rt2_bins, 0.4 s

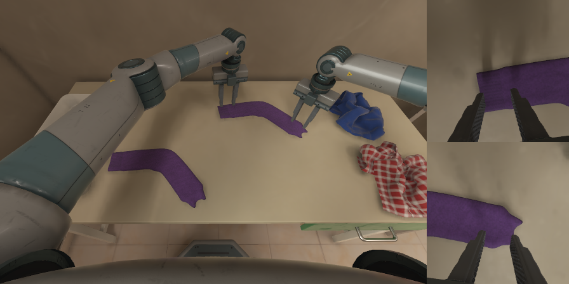R 623 -348 857, 0 0 -100, -69 -73 0, 41. L 734 -61 856, 0 0 -100, 16 -99 0, 43. Base. Head 0 55. Camera 129 -2 1423, 57 0 -82, 0 -100 0

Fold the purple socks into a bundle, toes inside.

0 129 128 104 128 128 128 173 126 131 104 127 128 126 170 128 128 128 128 128
